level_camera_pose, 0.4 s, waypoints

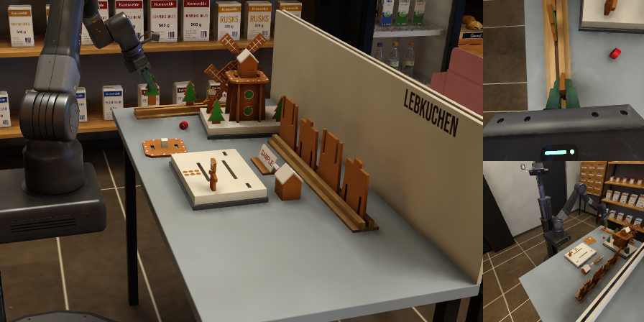R -270 666 2099, 41 90 15, 35 0 -94, 7. Base. Camera 775, 2 40 91, 100 -4 0
R433667775541590515535500406007 B500500500

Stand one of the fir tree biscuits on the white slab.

R452662746530590532573500432005
